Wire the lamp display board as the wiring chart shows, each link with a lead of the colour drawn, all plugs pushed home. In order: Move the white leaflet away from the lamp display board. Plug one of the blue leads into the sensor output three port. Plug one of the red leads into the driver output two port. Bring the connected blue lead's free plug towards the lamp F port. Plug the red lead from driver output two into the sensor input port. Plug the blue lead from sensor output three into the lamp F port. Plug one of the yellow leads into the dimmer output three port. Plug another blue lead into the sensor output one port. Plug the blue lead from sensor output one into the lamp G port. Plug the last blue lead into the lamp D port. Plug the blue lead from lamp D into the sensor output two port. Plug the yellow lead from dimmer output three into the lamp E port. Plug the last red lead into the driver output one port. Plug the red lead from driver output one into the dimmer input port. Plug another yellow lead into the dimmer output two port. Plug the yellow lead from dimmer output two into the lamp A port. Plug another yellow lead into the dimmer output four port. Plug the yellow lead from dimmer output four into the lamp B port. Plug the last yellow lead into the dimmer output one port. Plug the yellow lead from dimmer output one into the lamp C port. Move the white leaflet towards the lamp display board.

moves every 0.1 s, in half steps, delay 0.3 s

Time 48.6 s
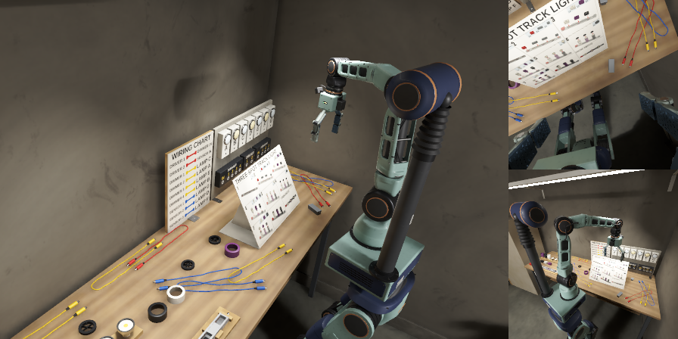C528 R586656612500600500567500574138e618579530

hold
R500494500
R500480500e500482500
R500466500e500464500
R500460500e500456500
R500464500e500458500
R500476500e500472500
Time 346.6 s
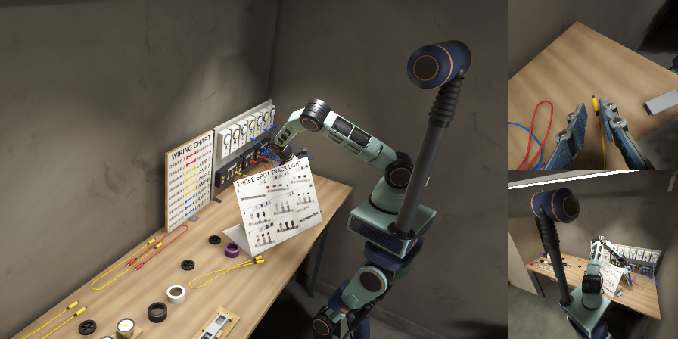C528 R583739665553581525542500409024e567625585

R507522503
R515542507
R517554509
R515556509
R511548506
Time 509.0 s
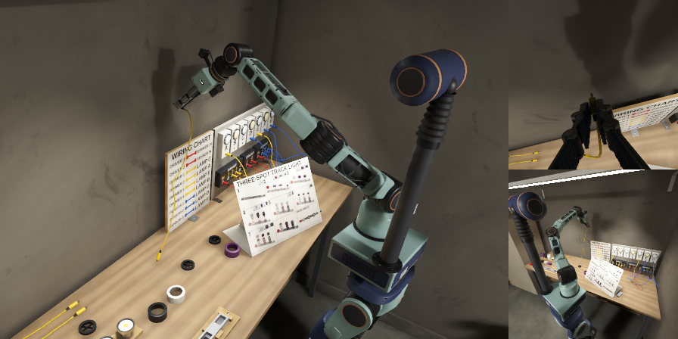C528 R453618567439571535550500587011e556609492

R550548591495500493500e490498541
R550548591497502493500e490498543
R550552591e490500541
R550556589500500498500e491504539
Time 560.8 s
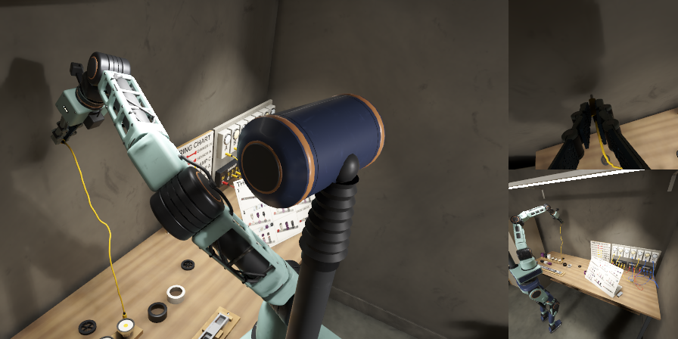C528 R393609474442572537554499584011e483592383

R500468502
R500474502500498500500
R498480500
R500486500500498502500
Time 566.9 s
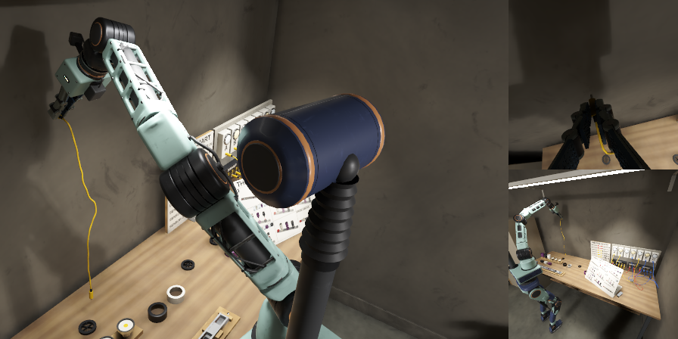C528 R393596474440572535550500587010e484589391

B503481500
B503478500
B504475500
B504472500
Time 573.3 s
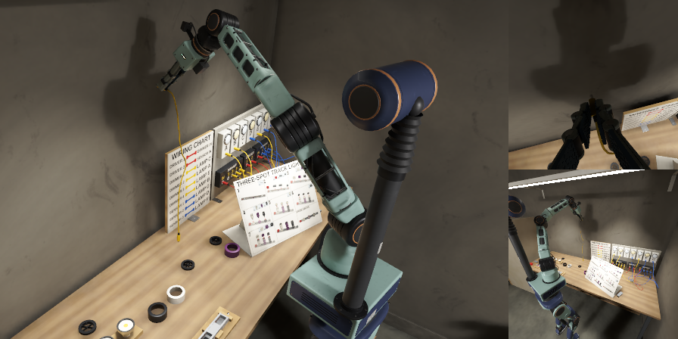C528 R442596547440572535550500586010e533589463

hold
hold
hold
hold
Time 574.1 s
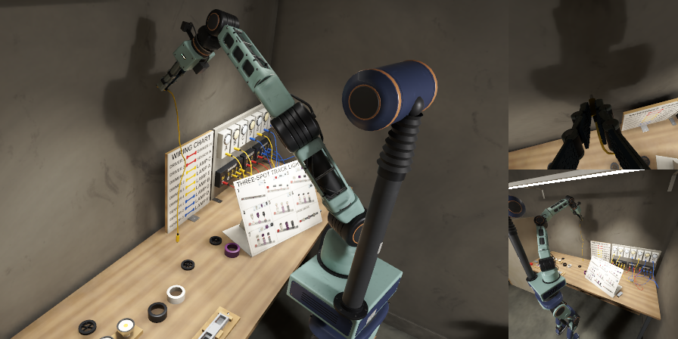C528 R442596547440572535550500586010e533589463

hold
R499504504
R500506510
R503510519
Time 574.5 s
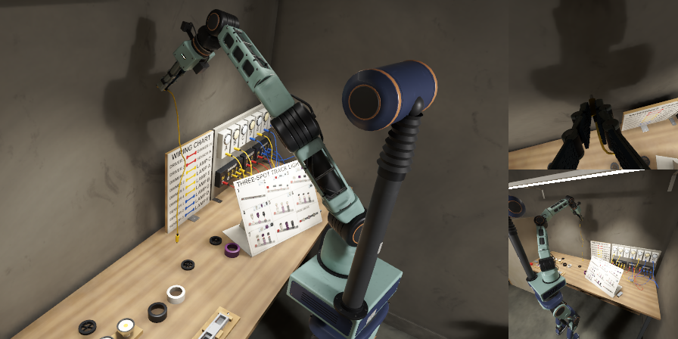C528 R442596547440572535550500586010e533589463

R506514523
R509520528498500498500
R512522533
R514528541
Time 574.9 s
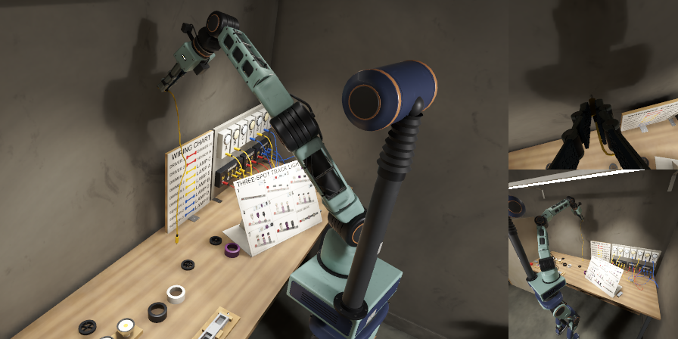C528 R442598549440572535550500586010e532589464

R520532546
R522536553498500498500e492504521
R526540558e489506526
R528546564498500498500
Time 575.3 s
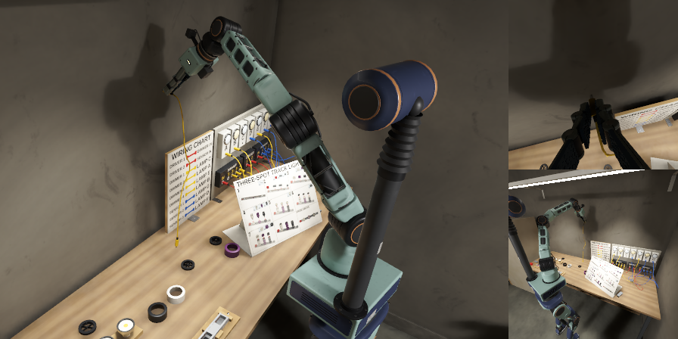C528 R446604559441573534550500587010e532589468

R534548570498500498500
R536550576
R539558585501500496500e487510548
R543560586499500496500e486514552
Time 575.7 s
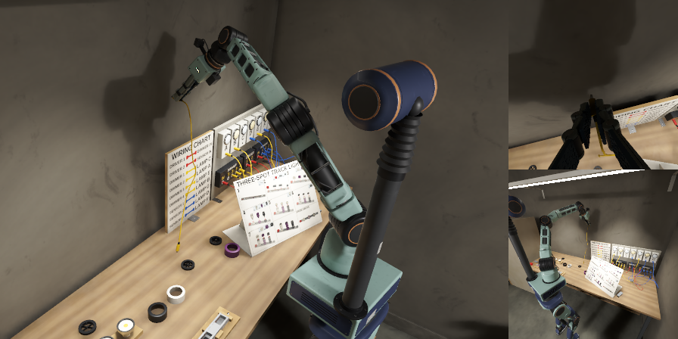C528 R451613570442574533550501587010e531590473

R545560584e490514555
R549560585498502498500e493516558
R549560585e494520562
R548560589500500498500e495524568
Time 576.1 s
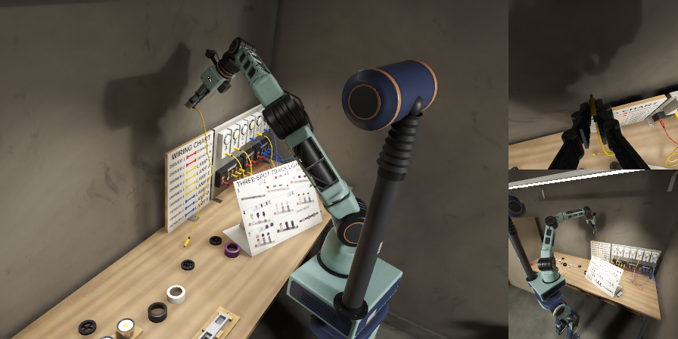C528 R461627591444576532550500587010e528592487

R550564589498500498500e496528573
R561570585498500498500e501526569
R570572572500500498500e506522556
R579574554e510514543
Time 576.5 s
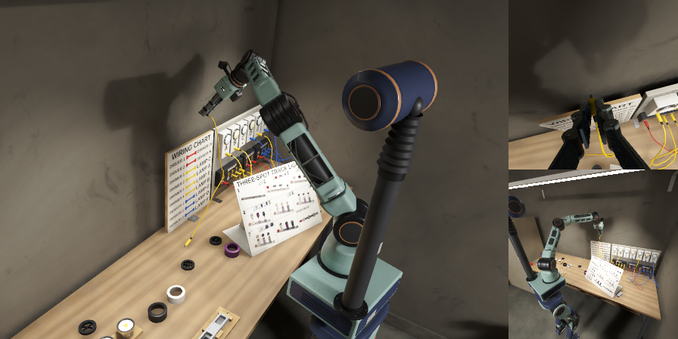C528 R471639607445577531550500587010e527596498

R587580543e511510537
R591580536500498500500e513510539
R593582534e516514546
R591578534500498498500e517518548
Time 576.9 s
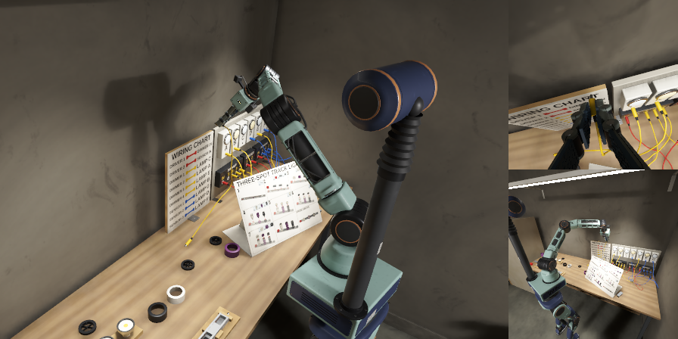C528 R486655621446578531549500587010e528600511

R589578533500498498500e519524552
R587582535e521530559
R583584536500498500500e523536561
R556590537e515546560
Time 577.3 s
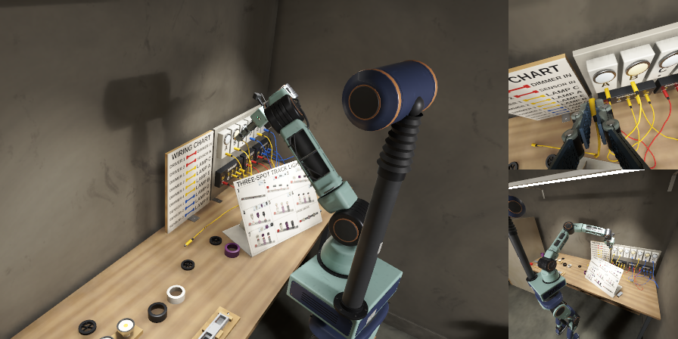C528 R506672629445578530548500588010e532603520

R521592539e506556554
R483590537e494560542
R461582535e490560533
R458572539e492562531
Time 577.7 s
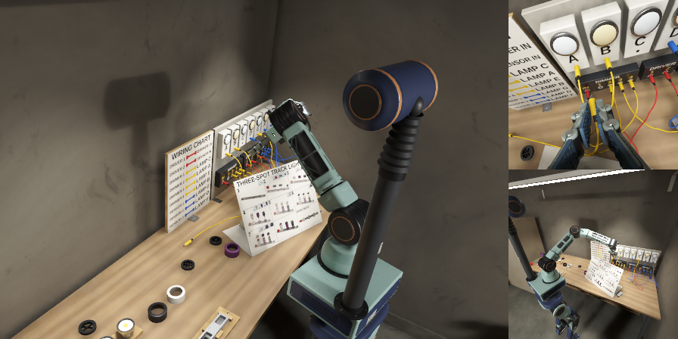C528 R521694638445578528546501589010e537615537

R465564544
R479546545
R491530539
R498512522
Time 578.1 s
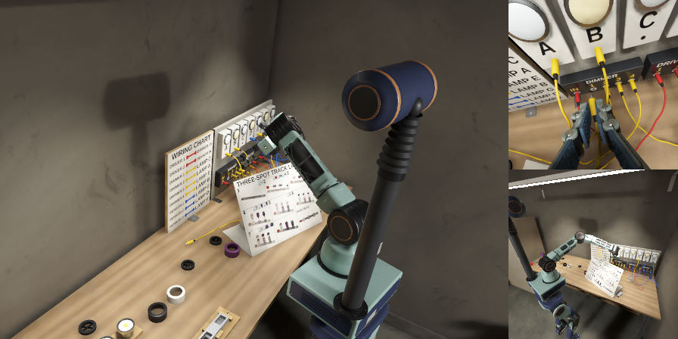C528 R513711647445579528546500589010e536629545

hold
hold
hold
hold
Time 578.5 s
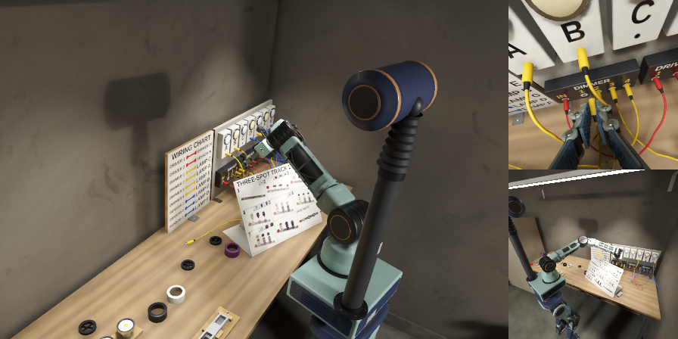C528 R512715652445578529546500589010e538634549

hold
hold
hold
hold
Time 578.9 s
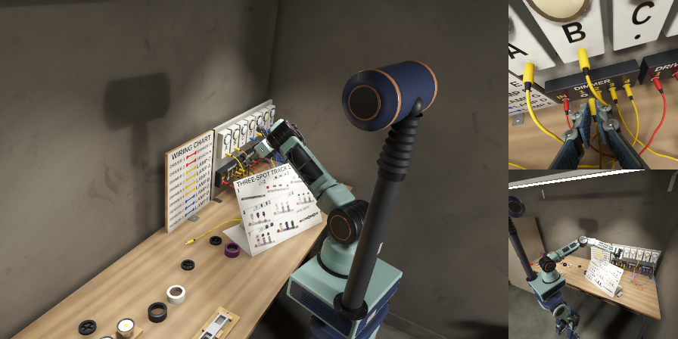C528 R512715652445578529547500588010e538634548

hold
hold
hold
hold
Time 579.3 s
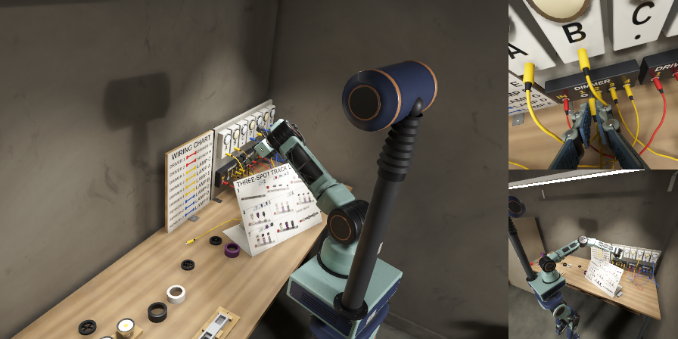C528 R512715652445578529547500588010e538634548

hold
hold
hold
hold
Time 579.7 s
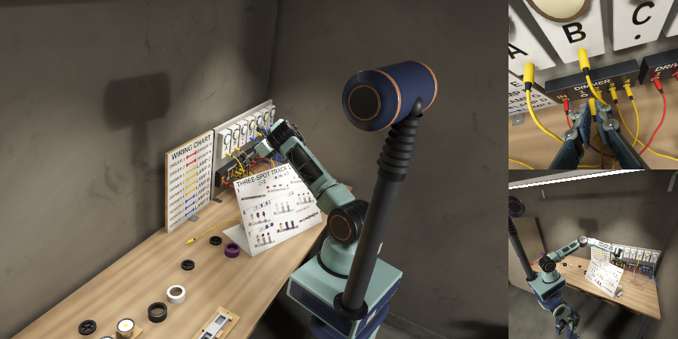C528 R512715652445578529547500588010e538634548

hold
hold
hold
hold
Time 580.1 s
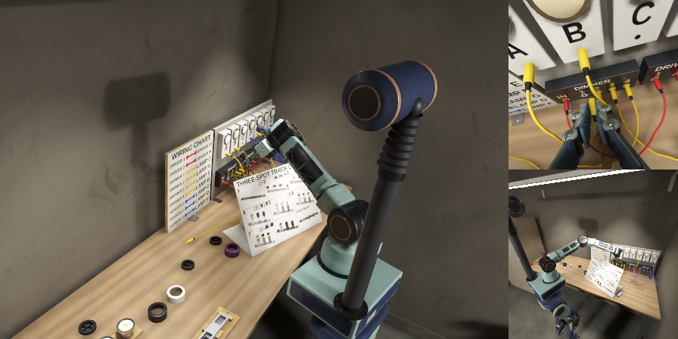C528 R512715652445578529547500588010e538634548

hold
hold
R493522497
R483544491500502500500
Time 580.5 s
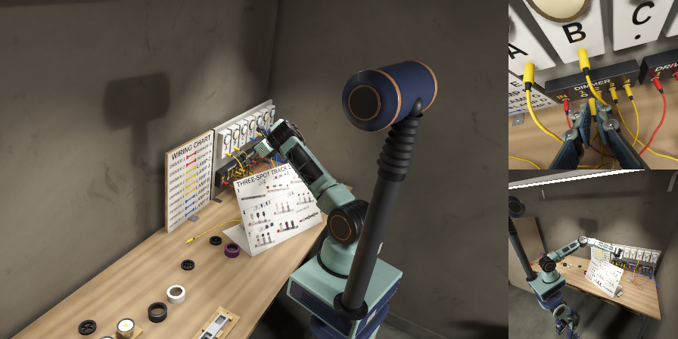C528 R512715652445578529547500588010e538634548

R476562485
R477566483500504500500e477528494
R478558486e477530494
R479542492
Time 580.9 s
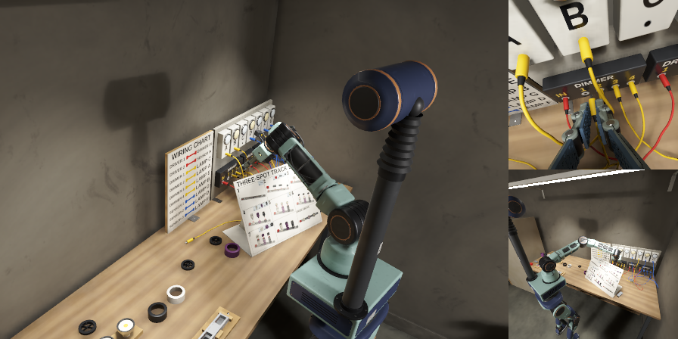C528 R510721651445578529547500588010e537636548

R479524502
R482512509
R489504506
hold
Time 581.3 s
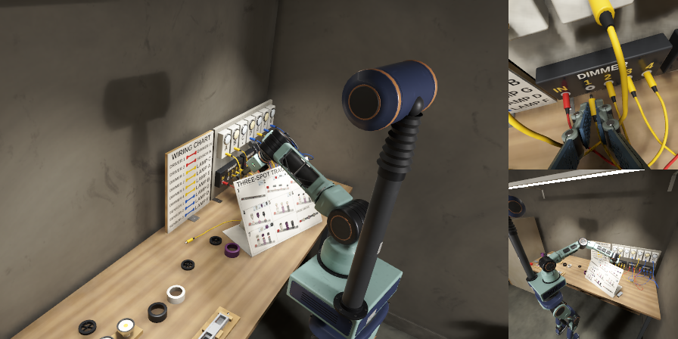C528 R505732648446578530548500587010e533641547

hold
R500500500
hold
hold
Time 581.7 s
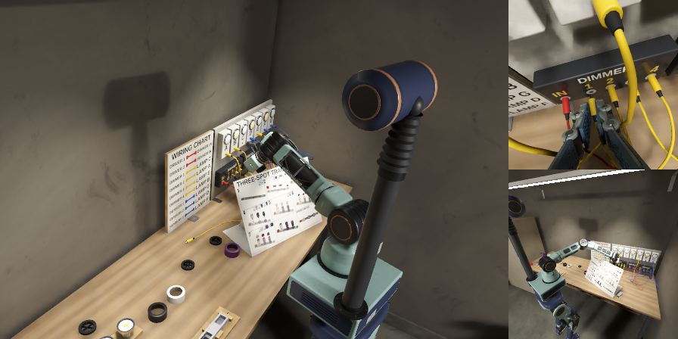C528 R503733649446578530548500587010e533643548

hold
R502502502
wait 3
R496498501500502498500
R491496504
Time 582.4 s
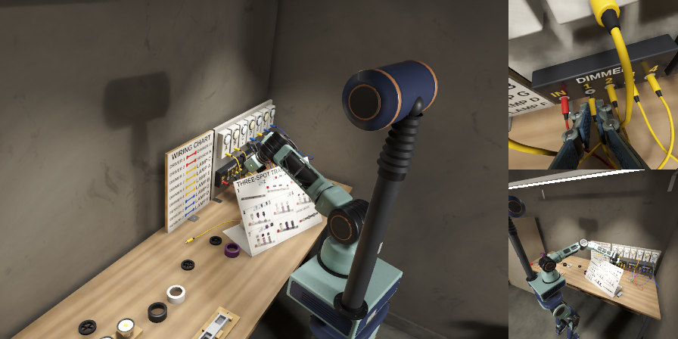C528 R503733650446578530548500587010e533644548

R489496506
R491498504
R489498506500500502500
R486498508
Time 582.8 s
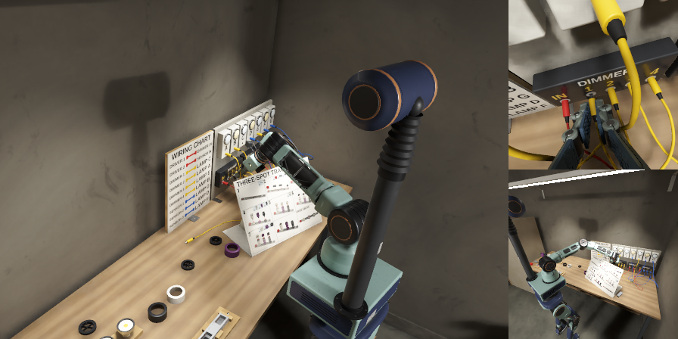C528 R502733650447579531549500587010e533644548

R484498509
R482498509
R480496510
R477496512
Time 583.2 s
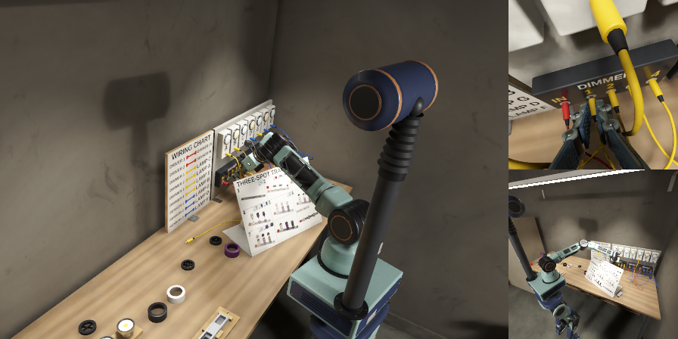C528 R501733651447580530549500587010e533645548

hold
hold
R491500504
R498500500504500503515
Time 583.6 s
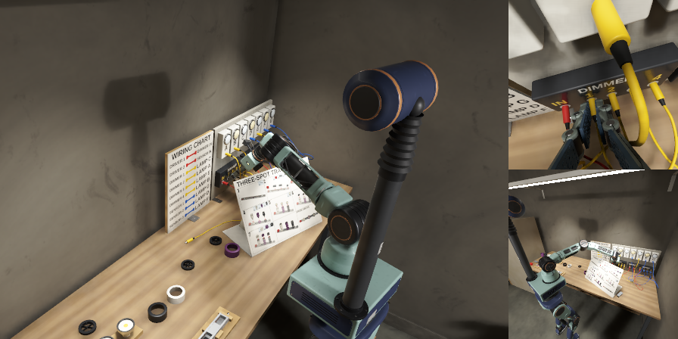C528 R500733652448580529549500587010e534646549

R498500500502500502500
R500502498
hold
R502498498
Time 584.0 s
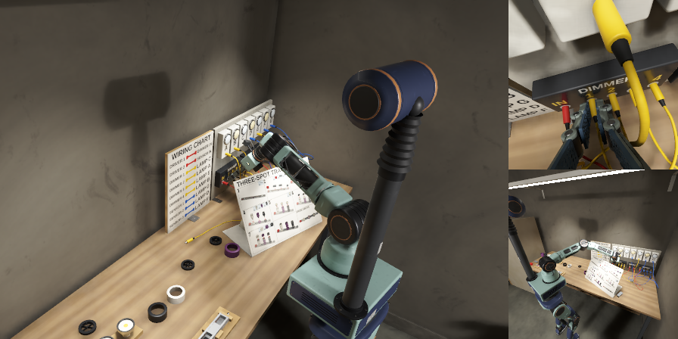C528 R499732651447579530549500587021e534645549

R511482494
R523464486
R530452483500500498500
R532450482497498495500e495464485
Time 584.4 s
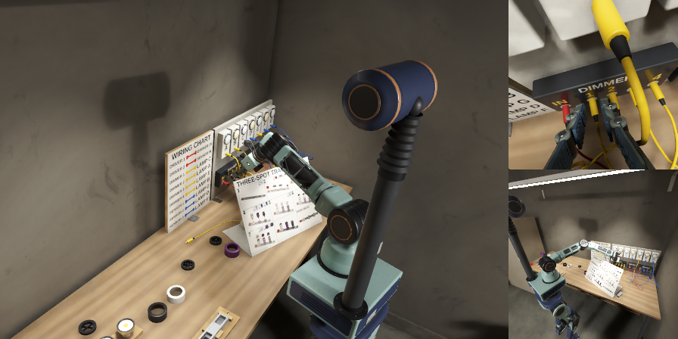C528 R500732651446579530549500587025e534645548

R532448484492494486500
R529446485490488478500
R527440485488484469500
R529438485485482462500
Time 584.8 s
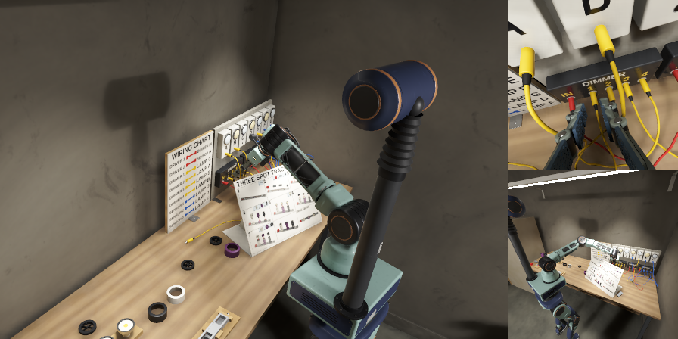C528 R507722647448580529548500587025e533637545

R530438483483482460500
R532438482483480462500
R543438476488474467500
R555438470493466474500
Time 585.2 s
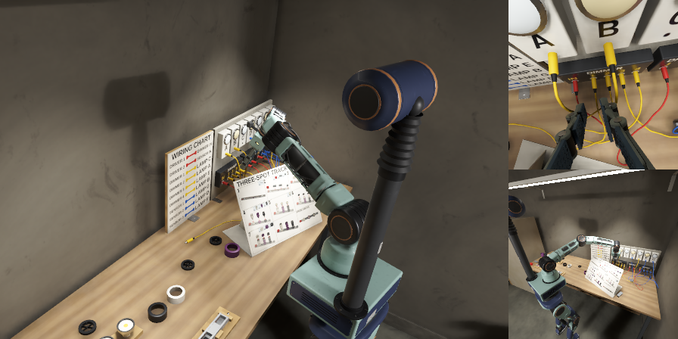C528 R514707643470594513536498593025e535634546

R562430465494460487500e512470492
R562428465496458499500
R553432469499462508500
R542436473498470512500
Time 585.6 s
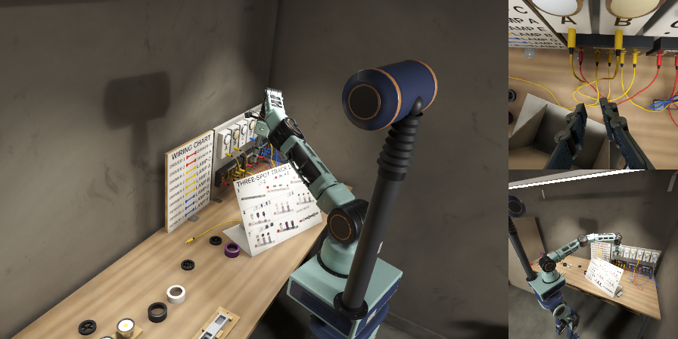C528 R523695638486599503516499599025e539632548

R532450480498478510500
R523466486499484508500
R510482492
R502494498
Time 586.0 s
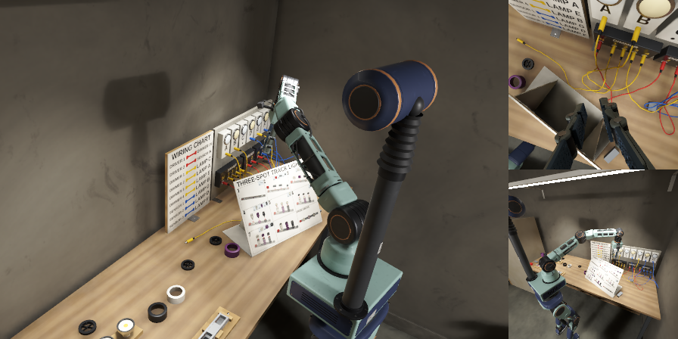C528 R534680632481598498491500600025e543622546

hold
R500502500500500500500
R500500500
B500499500
